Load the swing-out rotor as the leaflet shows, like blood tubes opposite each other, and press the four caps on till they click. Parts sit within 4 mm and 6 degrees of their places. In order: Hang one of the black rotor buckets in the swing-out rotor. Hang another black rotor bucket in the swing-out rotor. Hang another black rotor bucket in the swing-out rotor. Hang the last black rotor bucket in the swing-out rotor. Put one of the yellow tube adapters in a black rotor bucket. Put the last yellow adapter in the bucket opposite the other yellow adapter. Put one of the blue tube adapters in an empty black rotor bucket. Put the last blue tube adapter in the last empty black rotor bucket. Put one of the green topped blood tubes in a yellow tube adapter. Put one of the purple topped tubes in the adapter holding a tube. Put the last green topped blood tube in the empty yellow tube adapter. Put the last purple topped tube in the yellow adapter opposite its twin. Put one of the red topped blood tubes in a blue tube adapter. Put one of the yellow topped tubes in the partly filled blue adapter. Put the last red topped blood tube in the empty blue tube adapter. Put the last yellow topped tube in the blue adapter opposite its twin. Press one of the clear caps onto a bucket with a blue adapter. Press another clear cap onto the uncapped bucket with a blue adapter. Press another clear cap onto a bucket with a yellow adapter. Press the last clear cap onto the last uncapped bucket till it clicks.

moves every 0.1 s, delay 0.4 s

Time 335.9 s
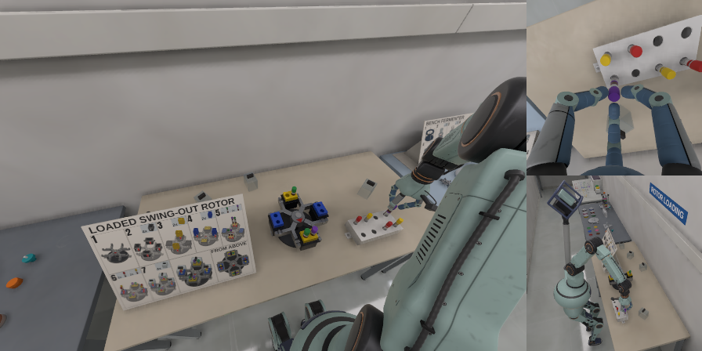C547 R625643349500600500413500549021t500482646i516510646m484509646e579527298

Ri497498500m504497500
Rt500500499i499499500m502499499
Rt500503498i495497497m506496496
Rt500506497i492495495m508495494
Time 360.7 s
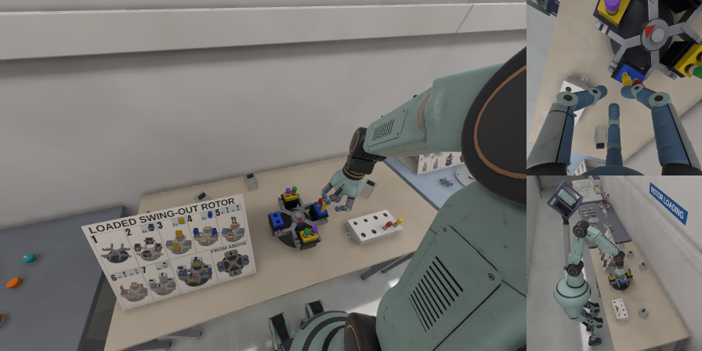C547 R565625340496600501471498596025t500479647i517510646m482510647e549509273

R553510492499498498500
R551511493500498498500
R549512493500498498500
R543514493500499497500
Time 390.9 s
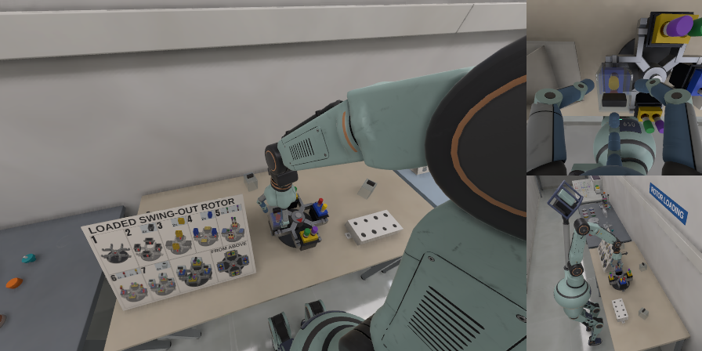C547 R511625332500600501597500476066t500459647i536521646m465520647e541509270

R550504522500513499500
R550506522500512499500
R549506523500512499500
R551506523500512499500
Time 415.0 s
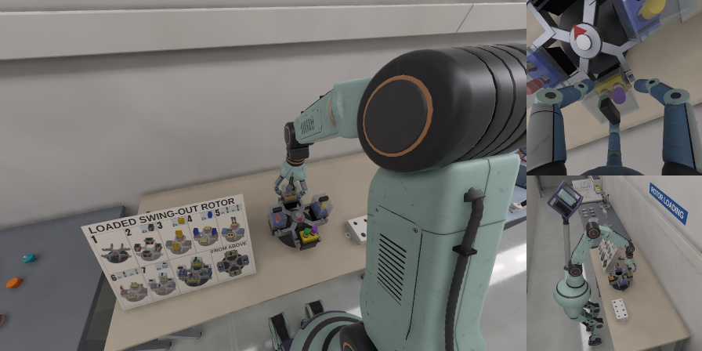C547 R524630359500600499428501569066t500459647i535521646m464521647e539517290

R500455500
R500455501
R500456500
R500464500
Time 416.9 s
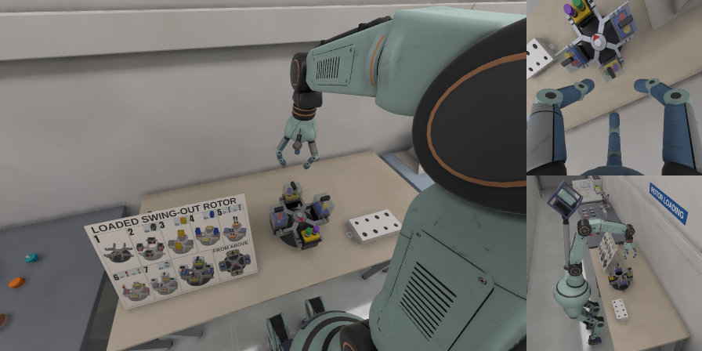C547 R524592359500600499428501569066t500459647i535521646m464521647e541511276

B501535500
B501536500
B500535500
B500534500
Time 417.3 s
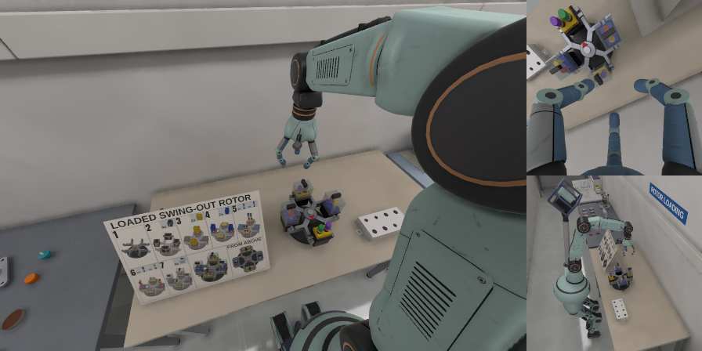C547 R524592359500600499428501569066t500459647i535521646m464521647e540511276

B500533500
B500531500
B500527500
B500523500
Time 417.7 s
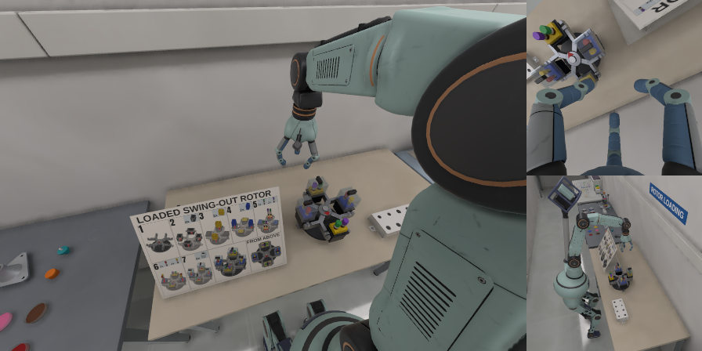C547 R524592359501600499428501569066t500459647i535521646m464521647e541511276

B500517500
R501500500500500501500 B500512500
B500507500
hold
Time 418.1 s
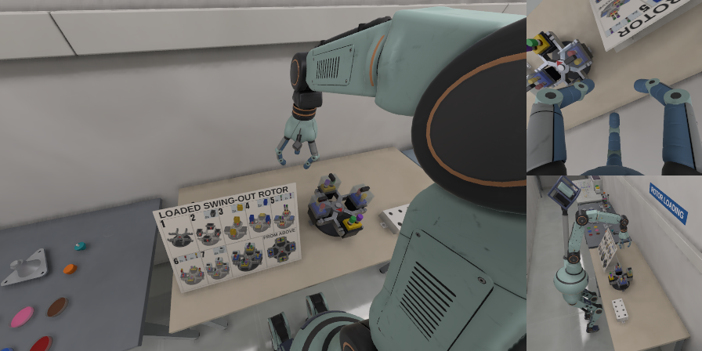C547 R524592359501600499428501569066t500459647i535521646m464521647e542511276

hold
hold
hold
R500500500
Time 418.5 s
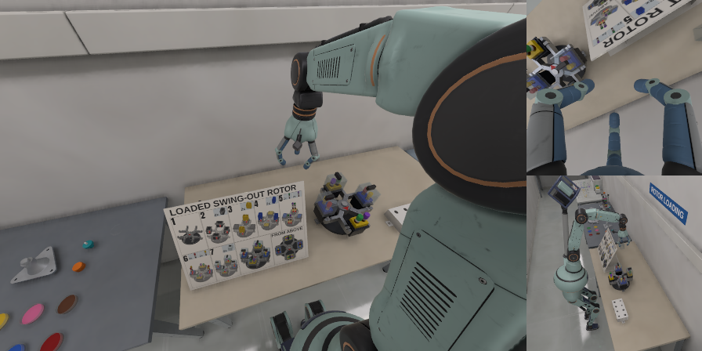C547 R524592359500600499428501569066t500459647i535521646m464521647e543511276

hold
hold
R489504499500503500500t500499500i501500500m499500500
R476509499500507500500
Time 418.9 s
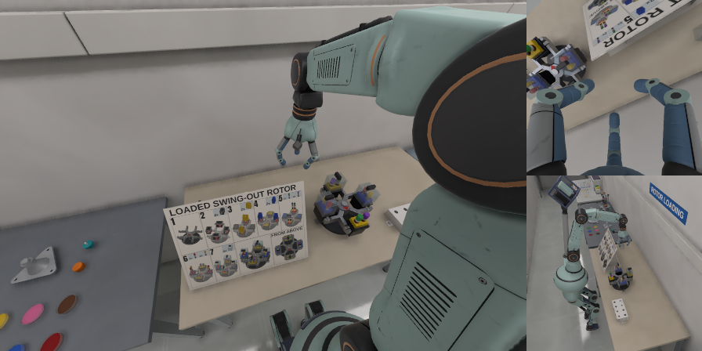C547 R524592359500600499428500569066t500459647i535521646m464521647e542511276

R464513499500511500500
R456516498500513500500
R452518497500514500500
R451518497500514500500
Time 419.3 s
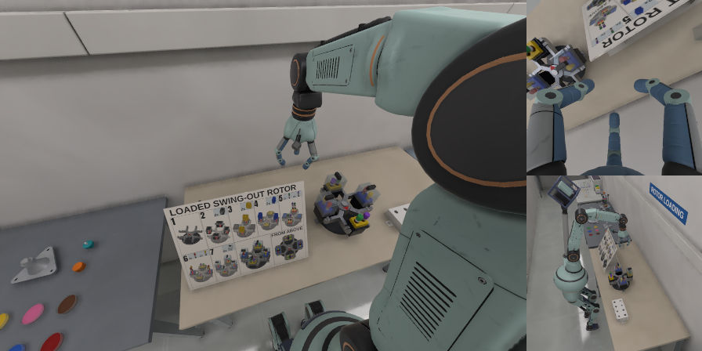C547 R520593359500600499430501572067t500459647i535520646m464521647e541511277

R452518498500514501500
R451518498500515501500
R452518498500515501500
R451518498501514501500
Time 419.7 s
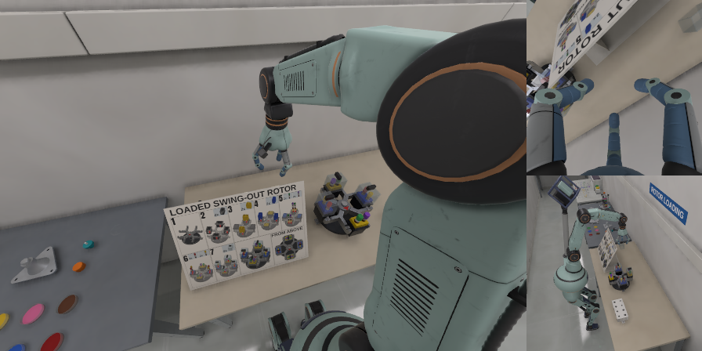C547 R501600357501600499446501584067t500458647i536520646m464521647e535514283

R451518498501514501500
R452518497500514501500
R452519497500515501500
R452518498500514500500
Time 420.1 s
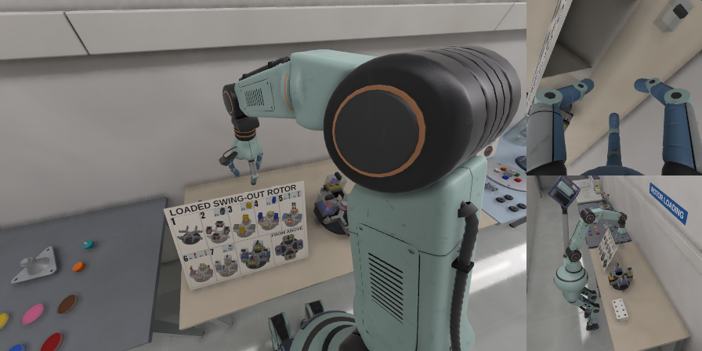C547 R480608356501600499466501594068t500458647i536520646m463521647e525520289

R453520498500514500500
R454524498501514501500
R460528498501514501500
R467532499501513501500
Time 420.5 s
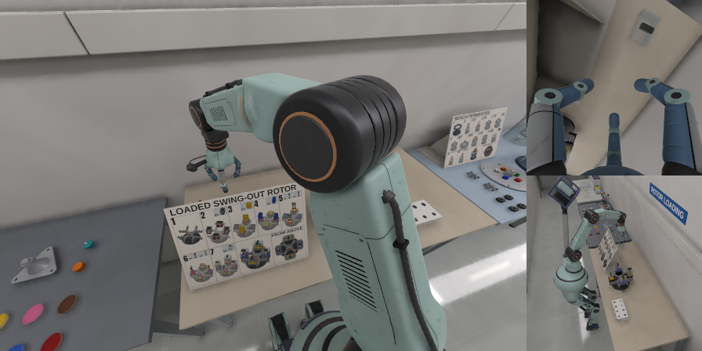C547 R459616355501600499488501599068t500458647i536520646m463521647e512528295

R476534500500512501500
R485532499500510501500
R493528500501506501500
R497523500501503501500
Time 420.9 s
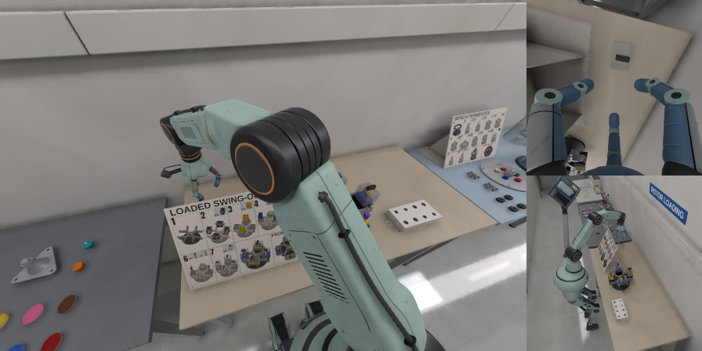C547 R440627354501600500509500600068t500458647i536520646m463521647e500540299

R499514500
R500509500500500500500
R500504500
hold
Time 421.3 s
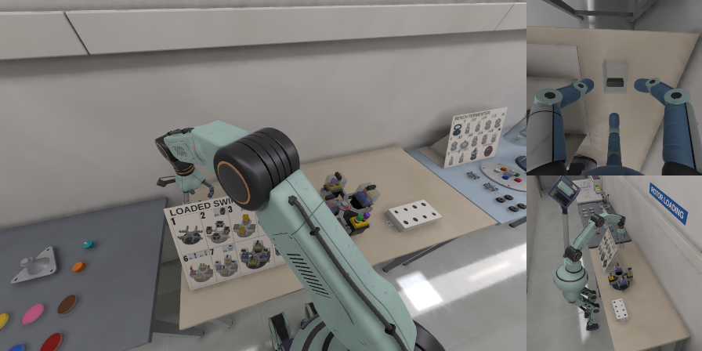C547 R434640353500600500521500598068t500458647i536520646m463521647e496547301

R500500500
hold
hold
R500504501
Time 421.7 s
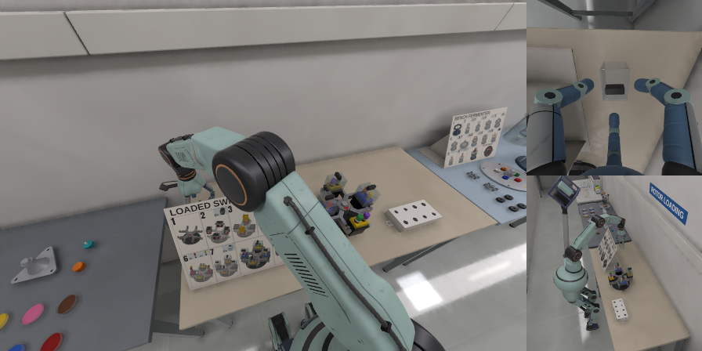C547 R433644353500600500522500598068t500458647i536520646m463521647e495548302

R500510501500499500500t500506500i496498500m505497500
R500521501
R501530500t500506499i496498500
R501524500t500506499i496498500m505497499
R500512500t500501500i496498500m505497500
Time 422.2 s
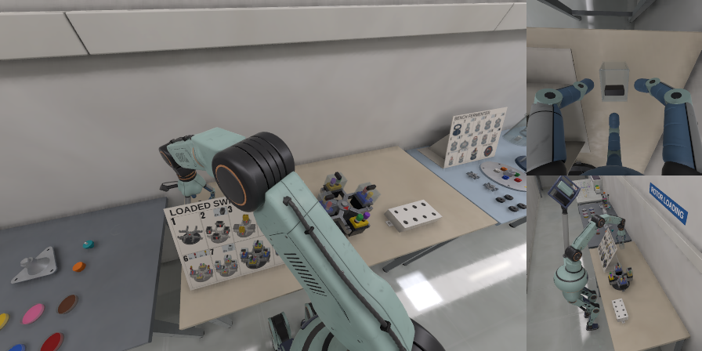C547 R433646354500600500521500598066t500459647i536520646m464521647e495549302

R500505500i500499500m501500500
Rt500503499i496497499m504498499
Rt500506498i493495498m507496498
hold
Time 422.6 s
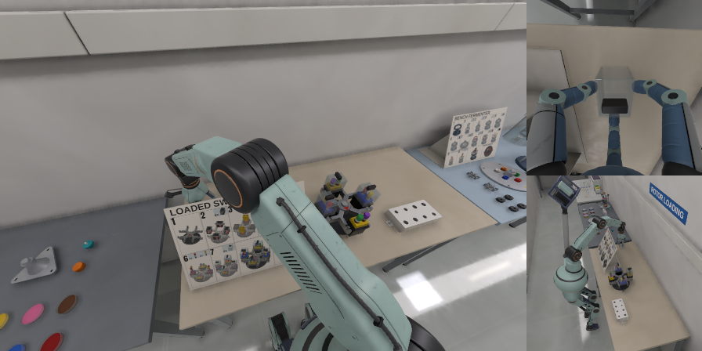C547 R434655354500600500521500598056t500465646i532519647m469518647e493553304

Rt500506499m507496498
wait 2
R504490500
R511479501
R525473503
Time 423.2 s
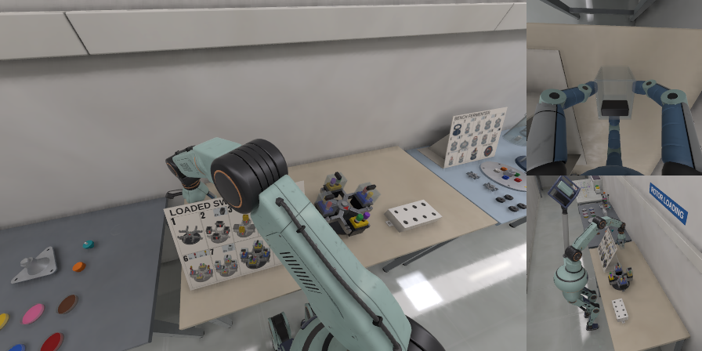C547 R434656354500600500521500598054t500466646i531518646m470517646e493553304

R538473505
R544474506
R546475506
R546476505
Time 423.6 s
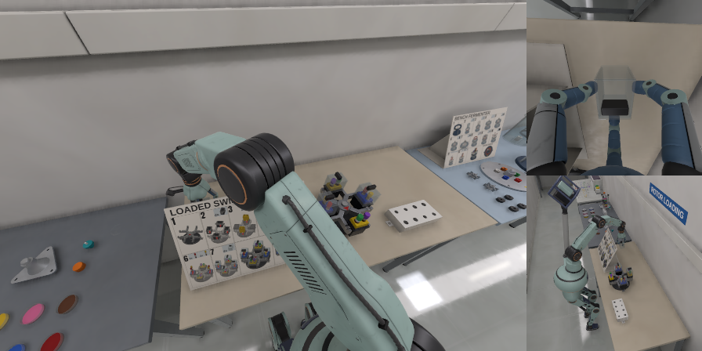C547 R440648354500600500521500598054t500466647i531518646m470517646e498546303

R546476506
R547476506
R548476506i494494498
R546477506
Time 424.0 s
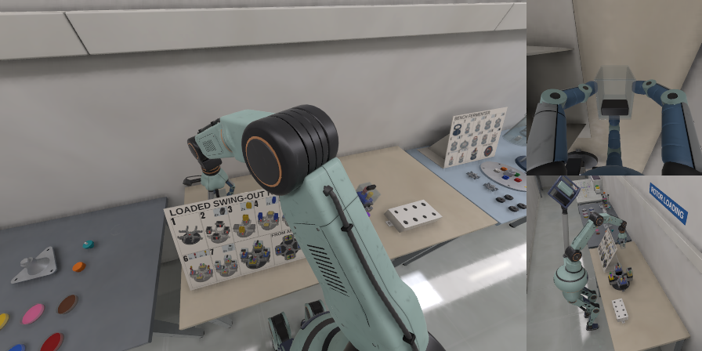C547 R459638357499600500521500598054t500466647i531518646m470517646e511533300

R546477506
R546477506
R546477506500501500500
R546477505
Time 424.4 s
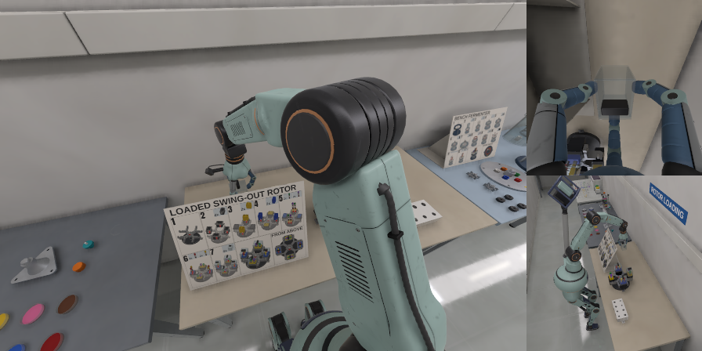C547 R480627360499600500521500598054t500466647i531518646m471517646e523524295

R547476506m505496499
R546477506
R546477505
R547478503
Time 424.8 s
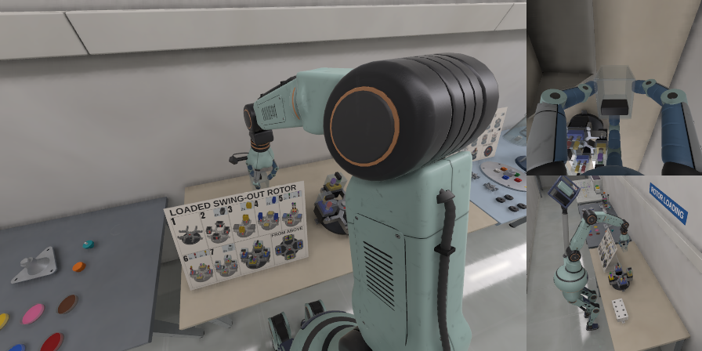C547 R500617363499600500522500598054t500465647i532518646m471517646e533518290

R548480500499501499500
R549485495
R549489489
R547494483
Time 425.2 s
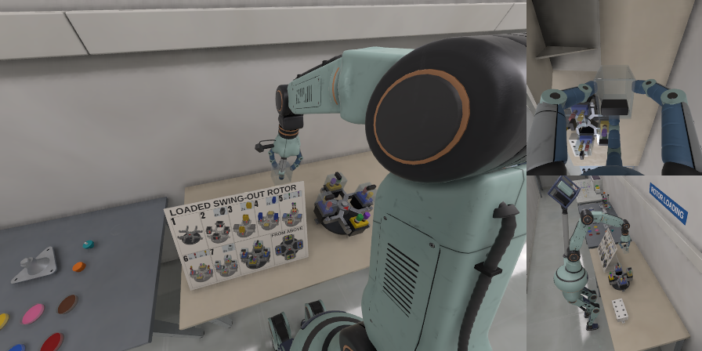C547 R521607365499600500522500598054t500465647i532518646m471517647e540514285

R547499477
R544503473
R542506471500501499500
R542508470
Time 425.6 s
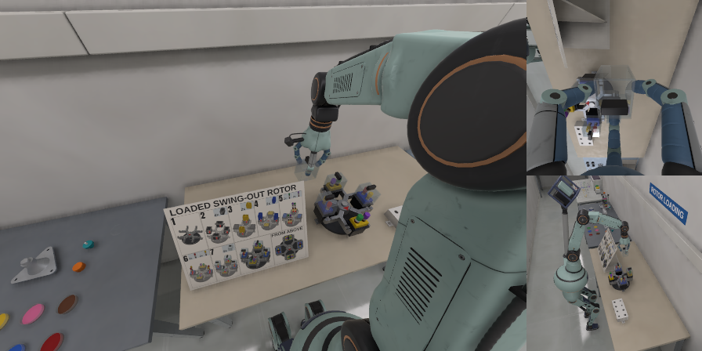C547 R542602361499600500523501597054t500465647i532518646m471517647e545511278

R541508470
R540509470
R539510471
R534510475
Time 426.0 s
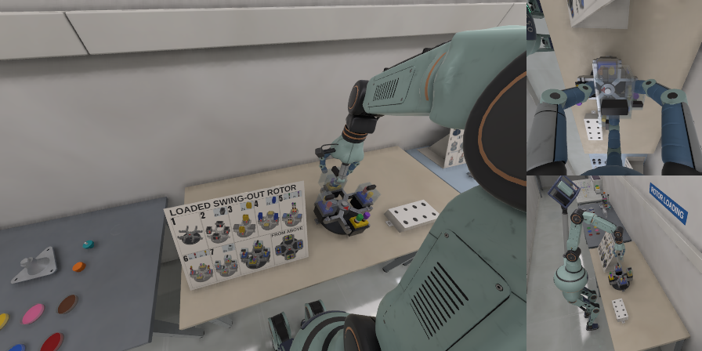C547 R562604348499600500523500597054t500465647i532518646m471517647e548508269

R529511478
R521513484
R514513489
R507510495t500507498m504496499
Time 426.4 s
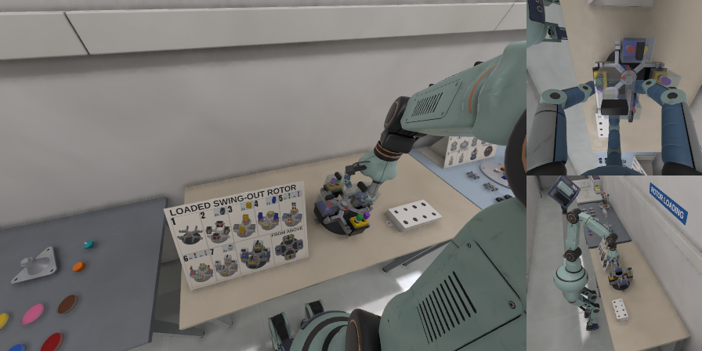C547 R578608336499600500523500597054t500465647i532518646m471517647e548507265

R502507499
R500504500
R500502500
hold
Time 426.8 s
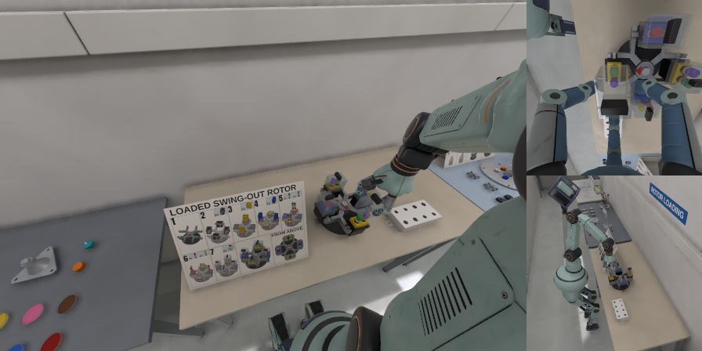C547 R585613331499600500523500597054t500465647i531518646m470517647e549507265

hold
hold
R501503501500501500500
R501507501500501499500
